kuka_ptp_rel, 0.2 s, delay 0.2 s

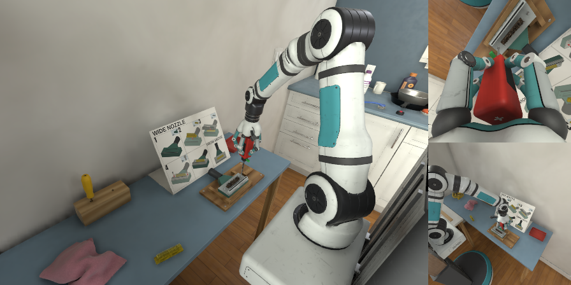R joints 33 20 115 1 45 -20, 458 -256 203, 1 1 -100, 97 -24 1, 40, tips 0 -30 145, 27 -9 144, 15 22 144, -16 21 144, -25 -9 144. Torso joints 685. Base. Camera 49 496 753, 52 -67 -53, -75 -65 8

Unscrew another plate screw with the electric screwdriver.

PTP_REL {A1 -0.02, A2 0.19, A3 -0.03, A4 0.00, A5 -0.16, A6 0.02}
GRIP(24.9)
